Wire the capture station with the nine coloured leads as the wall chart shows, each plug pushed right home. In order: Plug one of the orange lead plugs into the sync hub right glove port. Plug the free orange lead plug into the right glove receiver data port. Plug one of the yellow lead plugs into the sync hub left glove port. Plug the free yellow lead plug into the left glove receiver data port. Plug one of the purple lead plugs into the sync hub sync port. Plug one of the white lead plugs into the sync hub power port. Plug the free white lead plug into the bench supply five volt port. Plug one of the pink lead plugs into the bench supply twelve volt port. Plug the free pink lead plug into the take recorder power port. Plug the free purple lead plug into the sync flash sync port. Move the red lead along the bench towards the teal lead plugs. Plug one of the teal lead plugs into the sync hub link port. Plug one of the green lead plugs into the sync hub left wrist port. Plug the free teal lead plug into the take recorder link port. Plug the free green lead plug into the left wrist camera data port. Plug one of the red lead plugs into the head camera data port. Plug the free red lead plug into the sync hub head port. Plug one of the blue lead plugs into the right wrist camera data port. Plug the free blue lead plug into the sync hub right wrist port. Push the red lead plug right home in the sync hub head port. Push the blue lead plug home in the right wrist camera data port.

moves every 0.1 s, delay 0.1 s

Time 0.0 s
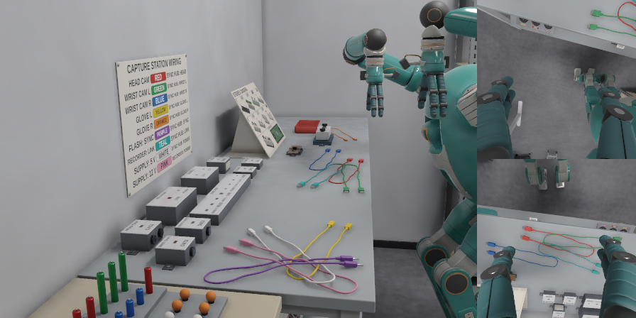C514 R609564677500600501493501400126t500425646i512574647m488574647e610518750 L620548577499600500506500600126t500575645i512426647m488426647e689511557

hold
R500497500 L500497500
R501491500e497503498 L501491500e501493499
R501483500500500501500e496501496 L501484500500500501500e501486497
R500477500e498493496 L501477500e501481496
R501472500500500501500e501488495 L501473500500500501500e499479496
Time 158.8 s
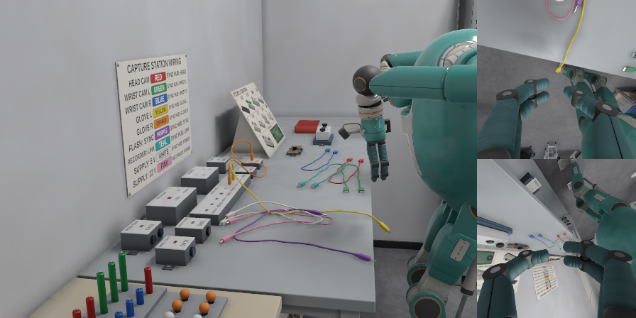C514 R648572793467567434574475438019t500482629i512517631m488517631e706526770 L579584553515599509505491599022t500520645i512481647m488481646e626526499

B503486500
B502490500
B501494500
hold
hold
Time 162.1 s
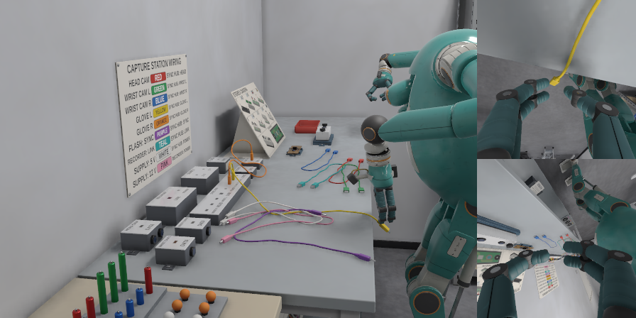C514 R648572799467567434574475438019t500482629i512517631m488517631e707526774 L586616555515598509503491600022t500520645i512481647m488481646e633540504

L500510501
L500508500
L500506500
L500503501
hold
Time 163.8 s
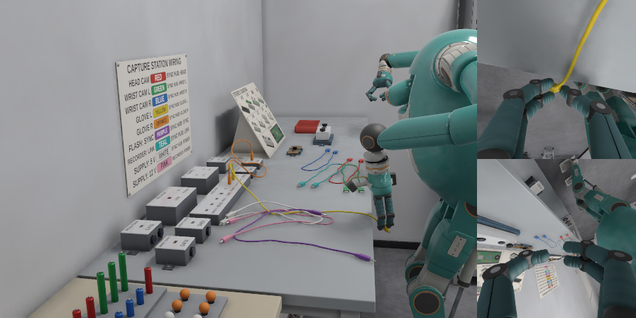C514 R648572799467567434574475438019t500482629i512517631m488517631e707526774 L586620555515598509503491600007t500514646i512488647m488492647e632543505

Lt500493497i500506497m500503498
Lt500481492i500514494m500510494
Lt500477489i500518492m500514492
Lt500480490i500519492m500511495
Li500522489m500508496
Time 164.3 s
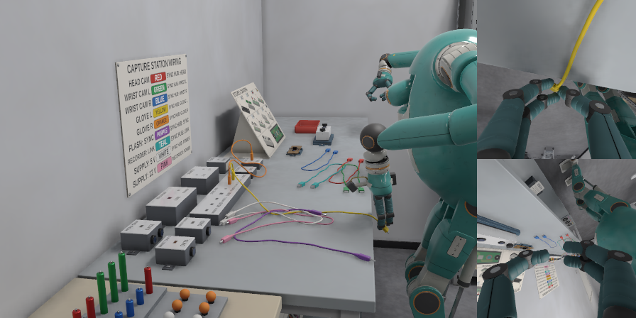C514 R648572799467567434574475438019t500482629i512517631m488517631e707526774 L586620555515598509503491600000t500508644i512487647m488501642e632543505

L500496500i500523489
L500492500
L500485500
L500479499
L500476501
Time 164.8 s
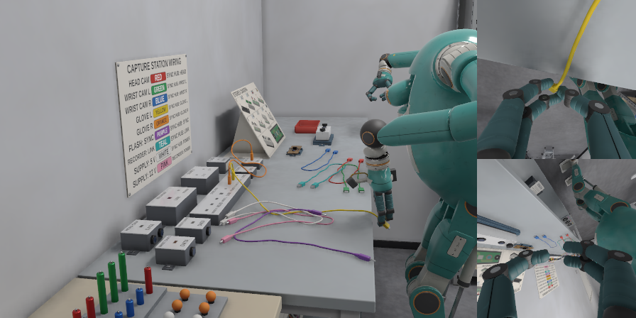C514 R648572799467567434574475438019t500482629i512517631m488517631e707526774 L586615556515598509503491600000t500508644i512487647m488502642e633539504

L498475504
L493477512500499502500
L488481521501498504500
L483486530501498506500
L478489538502498507500
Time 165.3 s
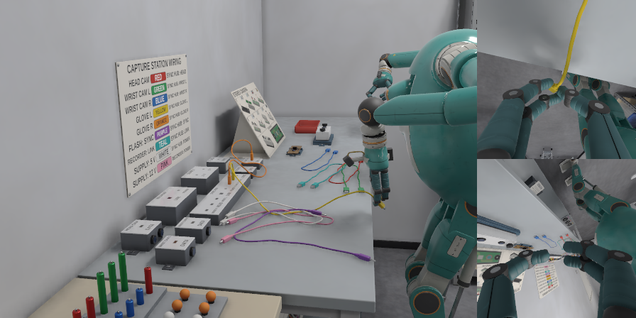C514 R648572799467567434574475438019t500482629i512517631m488517631e707526774 L580602564509599509501490600000t500508644i512487647m488502642e625535505

L477489541502498508500
L477489541502498508500
L477490541502498508500t500483491i500524488
L477490541503498508500
L476489542503498508500
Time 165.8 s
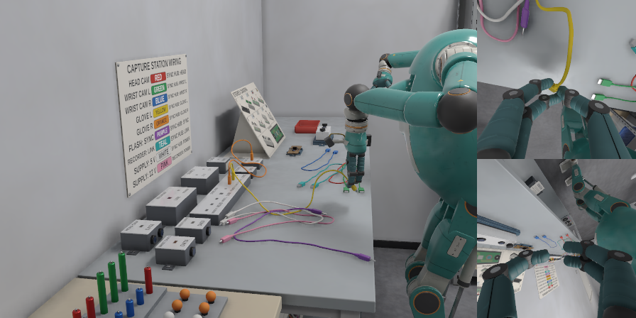C514 R648572799467567434574475438019t500482629i512517631m488517631e707526774 L568597584495599512499488599000t500508644i512488647m488502642e605545514

L476489541502498508500
L477490541502498508500
L477490541502497508500
L477490541503497508500
L478490541503498509500e474514538
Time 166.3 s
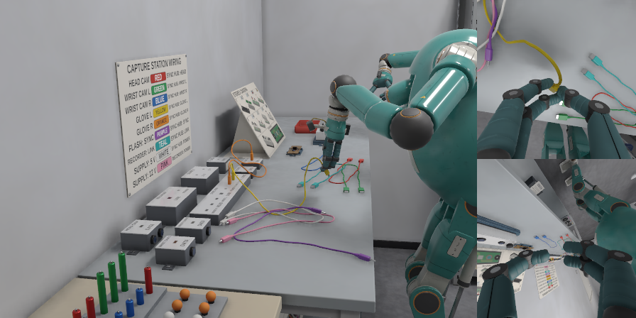C514 R648572799467567434574475438019t500482629i512517631m488517631e707526774 L553592607480597515496484599000t500508644i512488647m488502642e586555532

L478490541502498509500e476512539
L478491541502498508500
L479493542502498509500
L481496542502497509500
L481495542503497509500t500481490i500527486m500509495
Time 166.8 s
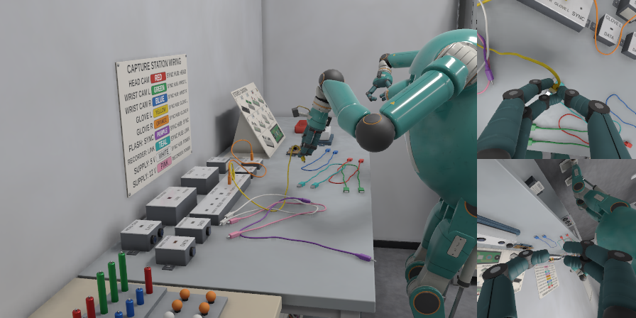C514 R648572799467567434574475438019t500482629i512517631m488517631e707526774 L540588629464592516495481598000t500508644i512488647m488502642e573559554

L481496543503498510500t500478488i500529485m500511494
L481497543503497510500t500477487i500530484m500512493
L482497542503497509500t500477486i500530483e489495536
L482498541502498509500i500531483e489489533
L480501538502498509500e493492531
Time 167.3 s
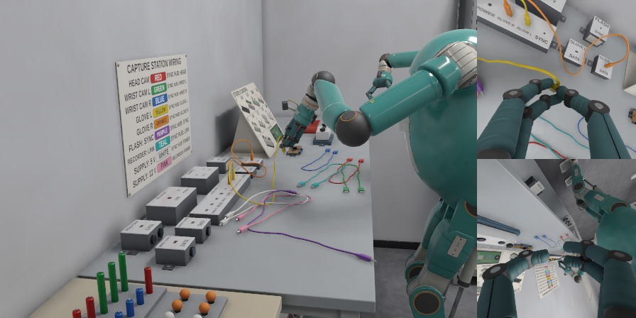C514 R648572799467567434574475438019t500482629i512517631m488517631e707526774 L528586652448583517493476597000t500508644i512488647m488503641e566557574

L477508530502498508500
L475515522502498507500
L475519515502499505500
L476520510502499504500e501502508
L482516505501499503500e498497504
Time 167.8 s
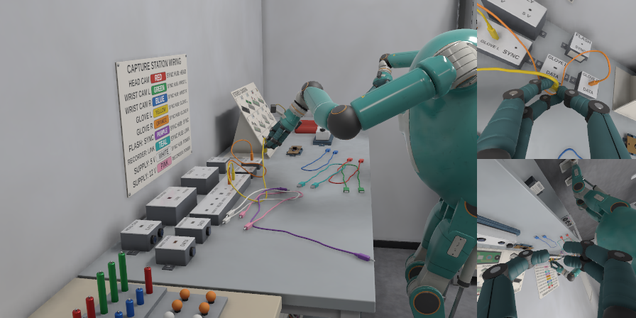C514 R648572799467567434574475438019t500482629i512517631m488517631e707526774 L512594665436575517493473596000t500508644i512488647m488504641e565558584

L489510503501500502500e498495502
L495505501e499498500
L499501500500500501500e500499500
hold
hold
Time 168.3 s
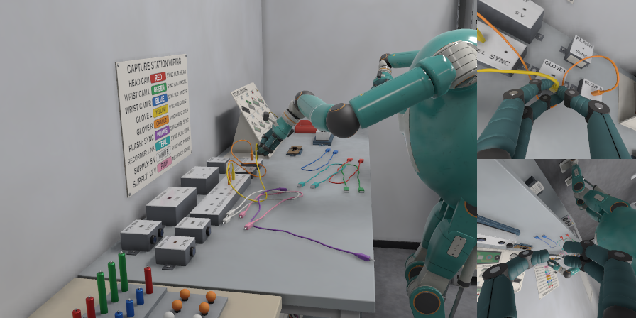C514 R648572799467567434574475438019t500482629i512517631m488517631e707526774 L509596666434573517493472596000t500508644i512488647m488504641e565556584

Lt500478487i500531482
L499501501
L494502503498497499500e496492510
L488504505496493497500e493484520
L481507508495490496500e495480532
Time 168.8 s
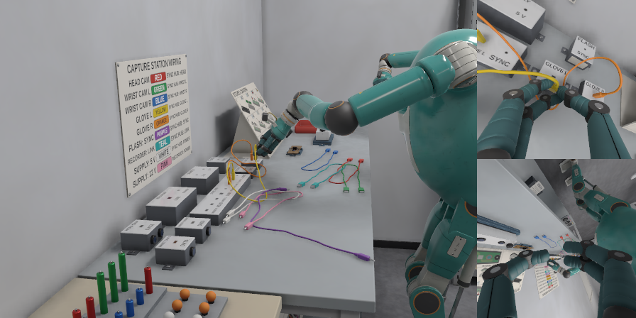C514 R648572799467567434574475438019t500482629i512517631m488517631e707526774 L506597667435575511488475596000t500508644i512488647m488504641e563553589

L478508509494488496500e499481539
L481507507495490497500e502487535
L488509504496493498500e504495526
L494508502e502497514
L499507501e500498505
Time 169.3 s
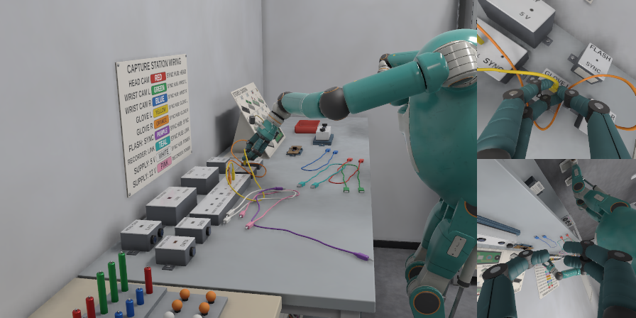C514 R648572799467567434574475438019t500482629i512517631m488517631e707526774 L498602669439579496472483595000t500508644i512488647m488504641e563547604

L500506500500500500500e499498502
L500505500e499498501
L500505500t500478488i500532481
L500504500
hold
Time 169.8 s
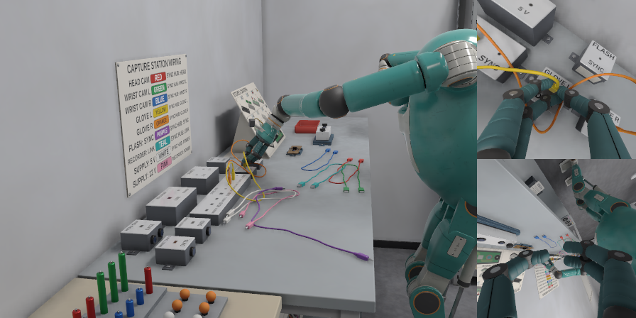C514 R648572799467567434574475438019t500482629i512517631m488517631e707526774 L498604669438579496472483595000t500508644i512488647m488504641e563546605

hold
hold
L500504499t500475485i500534479m500513492
L500505499t500474484m500514491
L500507499i500535478
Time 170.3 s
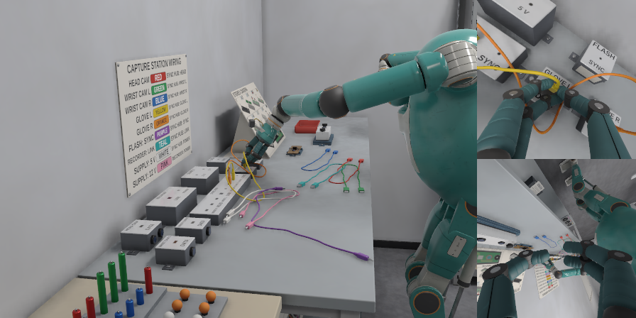C514 R648572799467567434574475438019t500482629i512517631m488517631e707526774 L498604669438579496472483595000t500508644i512488647m488504641e563546605

L500509499
L500511499
L500511499
L501512499
L501513499
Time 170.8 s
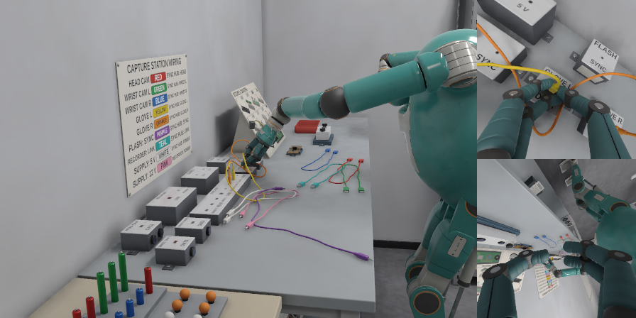C514 R649572799467567434574475438019t500482629i512517631m488517631e707526774 L498606669438578496472483594000t500508644i512488646m488505641e563547605

L500513499t500470480i500530485
L500513499
hold
hold
L499503499t500473482i500531484m500513492
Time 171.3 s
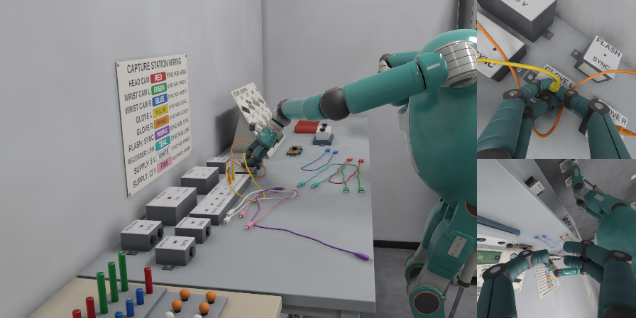C514 R648572799467567434574475438019t500482629i512517631m488517631e706526775 L498607669438578496472483595000t500507643i512487647m488505641e564548605

L499500499t500481489i500523489m500505497
L499498499501502500500t500499498i500507496m500489503
L499497499503505501500t500512502i500495499m500478505
L500495498504507502500t500514503i500494499m500479505
L500493497504507502500t500514503i500494499m500481504
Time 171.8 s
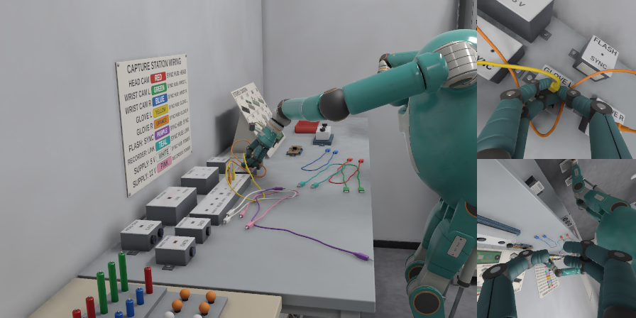C514 R648572799467567434574475438019t500482629i512517631m488517631e707526774 L498606669437578502478480596012t500516644i512482647m488491644e562548600

L500495497504508502500t500506501m500487502
L502496499504508502500t500501500i500499500m500496501
L502496499503507502500
L501496499503506502500m500501500
hold
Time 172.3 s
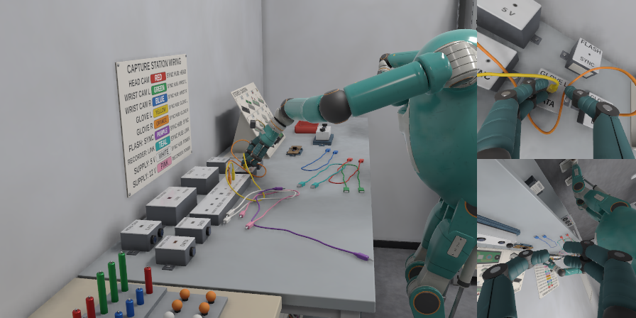C514 R648572799467567434574475438019t500482629i512517631m488517631e707526774 L498603668435574516493473596024t500521645i512480646m488480647e561548591

hold
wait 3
L500502500
hold
hold
hold
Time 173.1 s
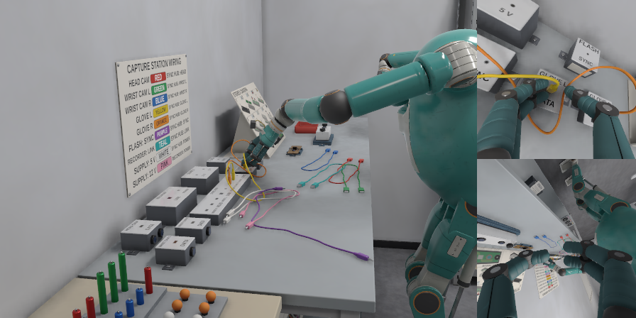C514 R648572799467567434574475438019t500482629i512517631m488517631e707526774 L498603668435574516493472596024t500521645i512480646m488480646e561548590

Lt500495500i500504500m500505500
hold
Lt500495500i500504500m500505500
Lt500495500i500505500m500505500
Lt500495500m500505500
Lt500495500i500505500m500505500
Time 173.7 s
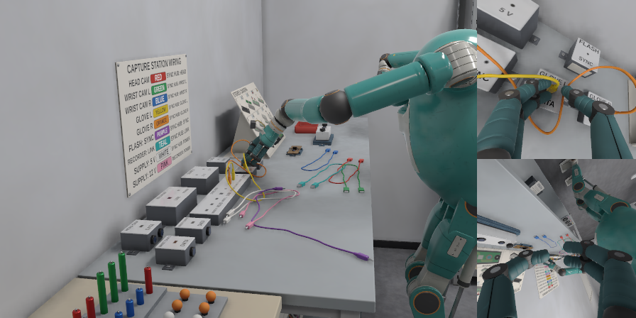C514 R648572799467567434574475438019t500482629i512517631m488517631e707526774 L498603668435574516493473596011t500514645i512485646m488487647e561548590

Lt500495500i500505500m500505500
Lt500495500i500501500m500505500
Lt500495500i500499500m500506500
Lt500499499i500502499m500502499
Lt500487493i500512495m500511494
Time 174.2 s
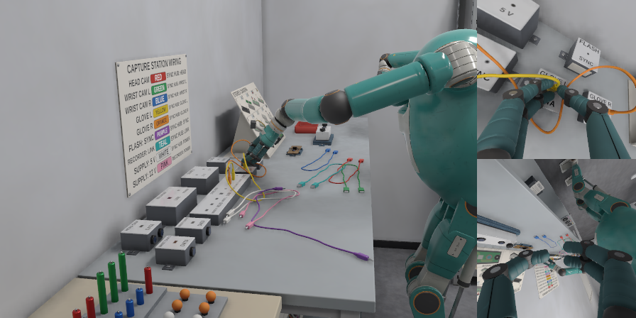C514 R648572799467567434574475438019t500482629i512517631m488517631e707526774 L498603668435574516493473596003t500509646i512487647m488491648e561548590

Lt500475484i500522490m500521489
Lt500468477i500528485m500526485
Lt500472479m500520488
Lt500473481m500518489
Lt500476483
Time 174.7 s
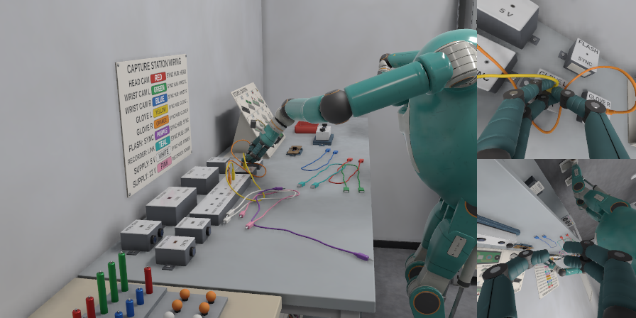C514 R648572799467567434574475438019t500482629i512517631m488517631e707526774 L498603668435574516493472596000t500501641i512488647m488501642e561548590

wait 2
L499503500
L499504500
L499506499
L499508499
L499511499
L499513499
L499515499
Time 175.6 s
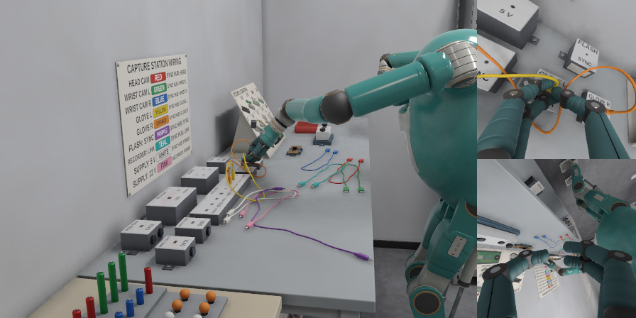C514 R649572799467567434574475438019t500482629i512517631m488517631e707526774 L498603668434573517493472596000t500501641i512488647m488501642e562548590

L499516499
hold
hold
L499514499
L499511499
L498507499
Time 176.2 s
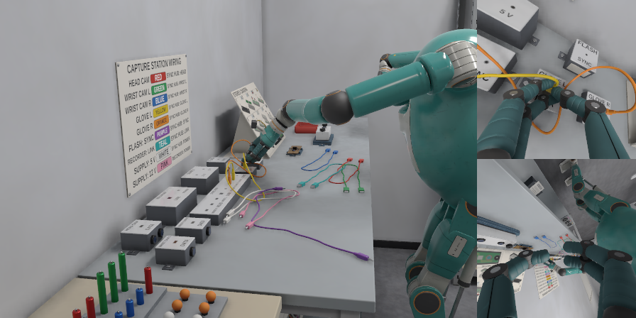C514 R649572799467567434574475438019t500482629i512517631m488517631e706526775 L498603668434573517493472596000t500501641i512488647m488501642e561549590

L498504500
L498503501
L497502503
L497502504
L497502505
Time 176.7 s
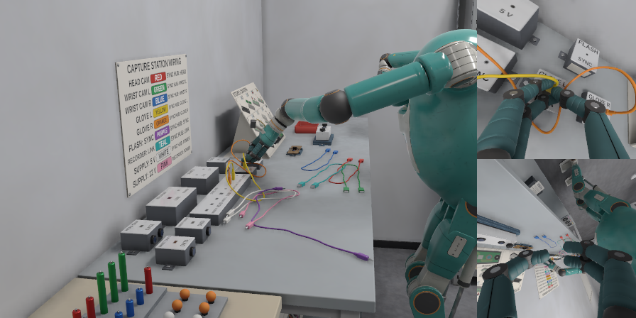C514 R648572799467567434574475438019t500482629i512517631m488517631e706526774 L498603669435574516492473596000t500500641i512488647m488501642e561548591

hold
hold
hold
hold
L500503502500501499500
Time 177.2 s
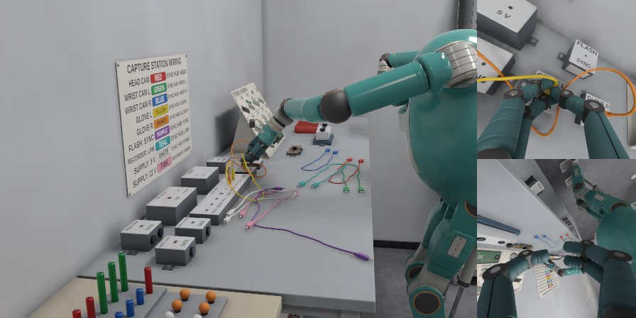C514 R648572799467567434574475438019t500482629i512517631m488517631e707526774 L497602669434574516493473596000t500499640i512488647m488501642e561548592

hold
hold
L501502502
L500502503
L500502504
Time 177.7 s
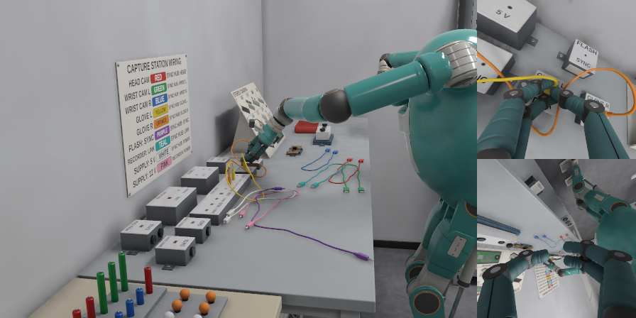C514 R648572799467567434574475438019t500482629i512517631m488517631e707526774 L497602670435574516493473596000t500499640i512488647m488501642e561548592

L501502505
hold
hold
hold
L500503504
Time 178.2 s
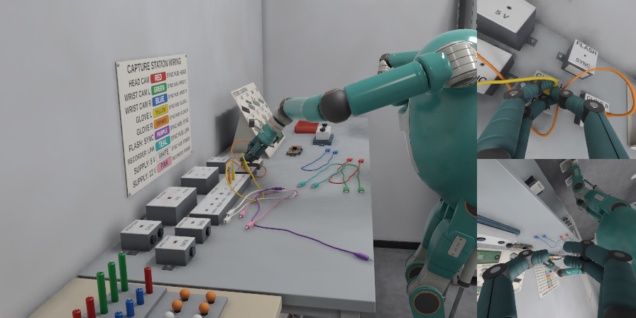C514 R648572799467567434574475438019t500482629i512517631m488517631e707526774 L497602670435574516493473596000t500498640i512488647m488501642e561547593

L500503505
L501505505
L501507504
L501510504
L501512504
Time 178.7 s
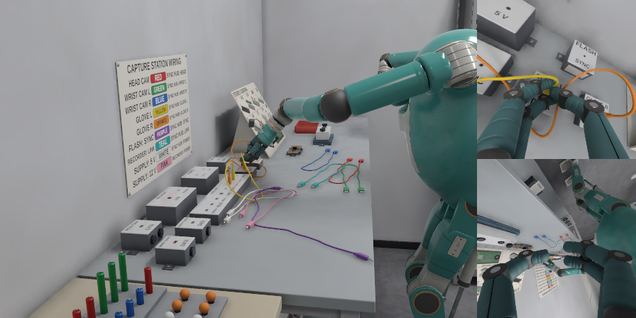C514 R648572799467567434574475438019t500482629i512517631m488517631e707526774 L497602670434574516493473596000t500498640i512488647m488501642e561548593

L501514504
L501516504
L501518504t500479485
L501520504
hold
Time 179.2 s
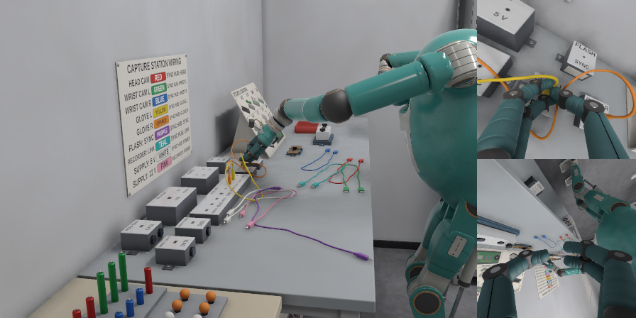C514 R649572799467567434574475438019t500482629i512517631m488517631e706526774 L496602670433573516493473596000t500498640i512489646m488501642e562548594

hold
L503518504
L503517503
L503515503
L504513503
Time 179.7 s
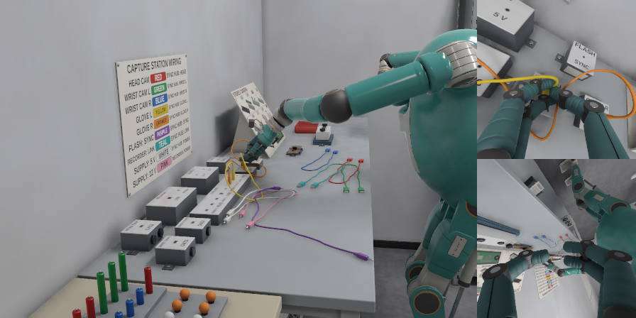C514 R649572799467567434574475438019t500482629i512517631m488517631e706526775 L496602670433573516493473596000t500498640i512489646m488501642e561548594

L504511503
L504510502
hold
hold
hold
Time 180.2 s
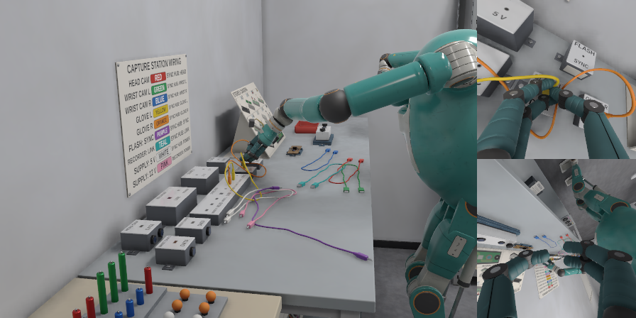C514 R648572799467567434574475438019t500482629i512517631m488517631e707526774 L497602671434573516494473596000t500498640i512489646m488501642e561548593

L502507501t500480485m500516491
L500505500t500489492i500520490m500508495
L500503500t500507502i500504497m500492502
L500501500t500521505i500492500m500480504
Lt500524506i500490500m500481504
Lt500525506i500490501m500483504
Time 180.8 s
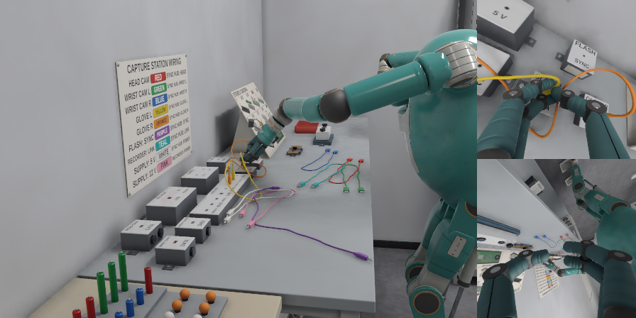C514 R648572799467567434574475438019t500482629i512517631m488517631e707526774 L497602671435574517493473596002t500509642i512485646m488494643e561547593

Lt500509502i500495500m500486504
Lt500501500i500497500m500491502
Lt500497500
Li500501500m500498501
L499502500i500502500m500502500
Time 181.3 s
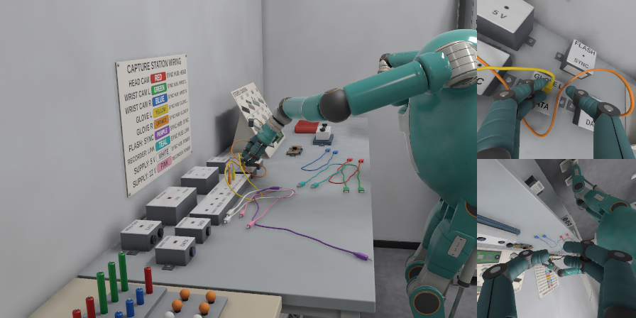C514 R648572799467567434574475438019t500482629i512517631m488517631e707526774 L497602671435574517493473596028t500522646i512477647m488476647e561547593

Li500503500m500503500
Lm500504500
Lm500503500
hold
hold
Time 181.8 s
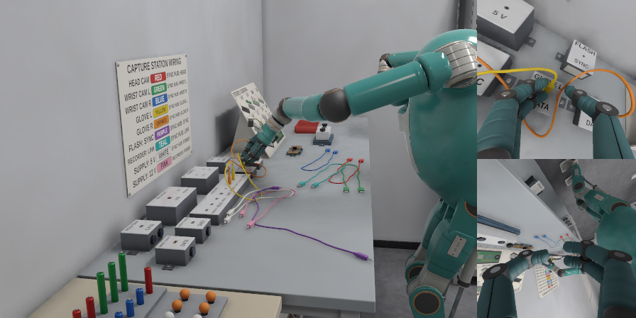C514 R648572799467567434574475438019t500482629i512517631m488517631e707526774 L496602670435574516493473596025t500521646i512479647m488480647e561547593

L500502499t500499500i500502500
L499502497
L498502496499500497500i500502500m500501500
L497503496498500494500
L497503498496499491500
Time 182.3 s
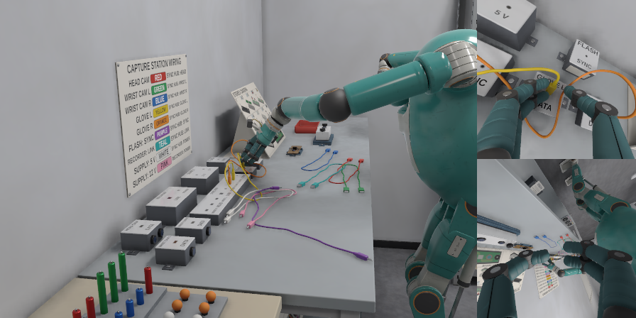C514 R648572799467567434574475438019t500482629i512517631m488517631e707526774 L496603669438577516492474596022t500520646i512481647m488481647e561546593

L498504500495499489500i500499500
L499503501496500489500
L500502500496500491500m500499500
L500502499498500495500
L500501500
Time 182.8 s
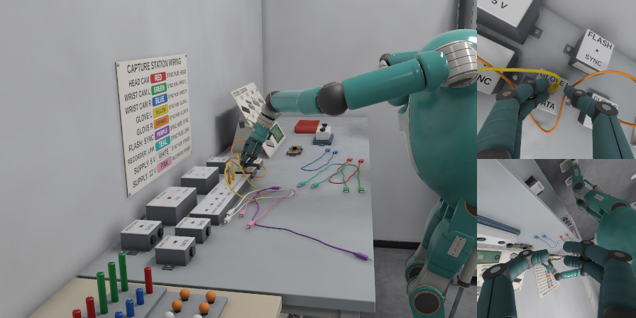C514 R648572799467567434574475438019t500482629i512517631m488517631e707526774 L496604669453587511487481597023t500520646i512480647m488480647e561543600

hold
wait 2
Lt500495500i500505500m500505500
Lt500494500i500506500m500506500
Lt500494500m500506500
Lt500494500i500506500m500506500
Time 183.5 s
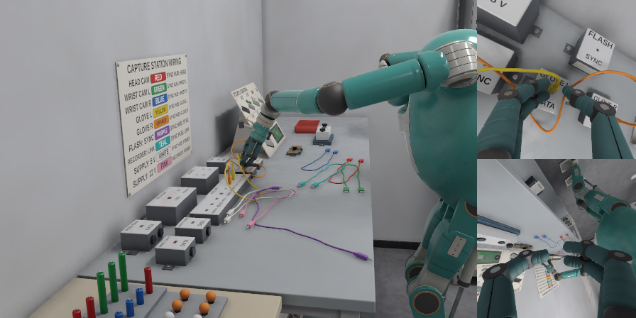C514 R648572799467567434574475438019t500482629i512517631m488517631e707526774 L495604669452587510487481597013t500515646i512485647m488484647e561543600

Lt500494500i500506500m500501500
Lt500494499i500506499m500500499
L500501501t500493497i500506497m500508497
Lt500481489i500516492m500519492
Lt500470480i500525486m500528486
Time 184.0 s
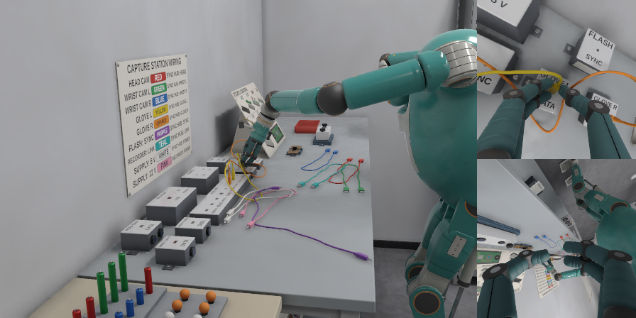C514 R648572799467567434574475438019t500482629i512517631m488517631e707526774 L495604669452587510487482597007t500511646i512488647m488485647e561543600

L500501501500500500500t500468478i500528485m500531484
Lt500470480
Lt500472482i500530484
Lm500531483
Lt500473483i500531483
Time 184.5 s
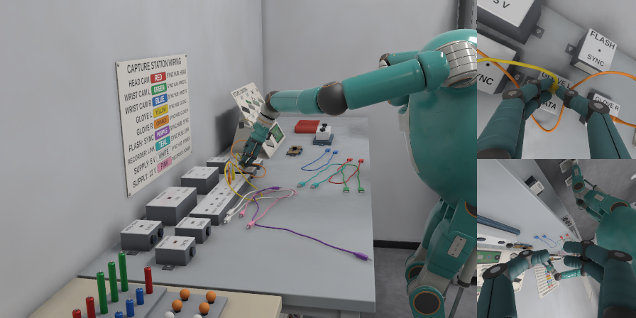C514 R648572799467567434574475438019t500482629i512517631m488517631e707526774 L495604668452587510487482598004t500507643i512487647m488486647e561543600

hold
hold
L501501503500500503500
L502501503499499506500
L503502504498499508500
L503503503497499509500
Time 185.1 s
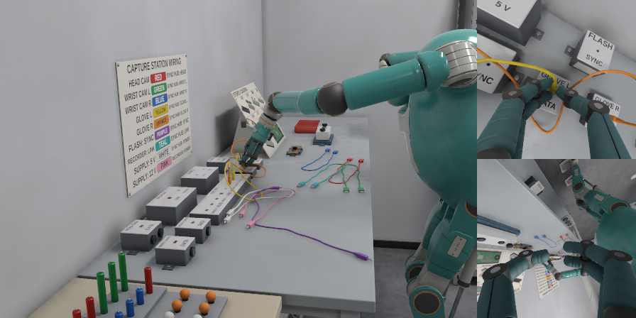C514 R648572799467567434574475438019t500482629i512517631m488517631e707526774 L496604669446584507487484598003t500507643i512486647m488486647e561544600

L503503502497499509500
L503504502497499510500t500474484i500532482
L503504502497499510500
L503504502498500509500
L503505502498500508500
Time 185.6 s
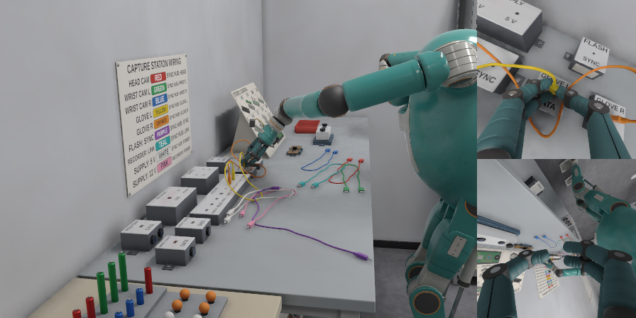C514 R648572799467567434574475438019t500482629i512517631m488517631e707526774 L497604669432573500488489599003t500507643i512486647m488487647e562546601

L502505501498499507500e502500505
L501505501
hold
Lt500475485i500532481
hold
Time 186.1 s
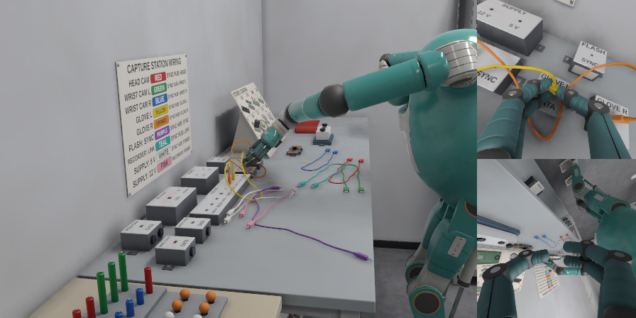C514 R648572799467567434574475438019t500482629i512517631m488517631e707526775 L498604669427568498488490599003t500507643i512486647m488487647e562545603

L500504500
L500501500
L500498500e498493500
L502494499499499500500e497488502
L506491497497497500500e498488503
L512492496496495500500e499492506
